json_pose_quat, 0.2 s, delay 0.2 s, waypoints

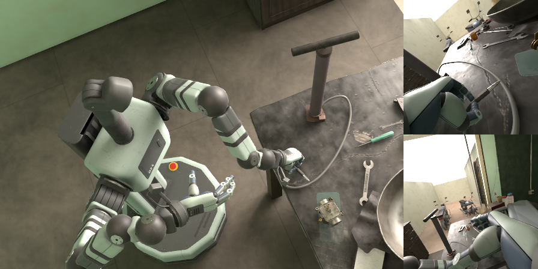R 429 -82 1441, -18 89 -43, 98 20 2, 81, tips 13 -10 103, 18 89 104, 3 90 105, -11 90 102. L 564 184 922, 21 -11 -97, -41 -91 1, 1, tips 15 -28 91, 16 -45 93, 5 -37 53, -8 -36 47. Camera 717 -360 2584, -28 30 -91, 90 41 -15
{"right": {"position": [0.429, -0.082, 1.441], "rotation": [0.408, -0.529, -0.660, -0.344], "gripper": 0.081, "thumb": [0.013, -0.010, 0.103], "index": [0.018, 0.089, 0.104], "middle": [0.003, 0.090, 0.105], "ring": [-0.011, 0.090, 0.102]}, "left": {"position": [0.564, 0.184, 0.922], "rotation": [0.031, 0.971, -0.207, 0.113], "gripper": 0.001, "thumb": [0.015, -0.028, 0.091], "index": [0.016, -0.045, 0.093], "middle": [0.005, -0.037, 0.053], "ring": [-0.008, -0.036, 0.047]}}

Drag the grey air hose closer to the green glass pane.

{"right": {"position": [0.429, -0.081, 1.441]}, "left": {"position": [0.558, 0.167, 0.906], "rotation": [0.020, 0.984, -0.133, 0.114], "gripper": 0.000, "thumb": [0.015, -0.035, 0.088], "index": [0.017, -0.037, 0.089], "middle": [0.005, -0.037, 0.054], "ring": [-0.008, -0.035, 0.049]}}
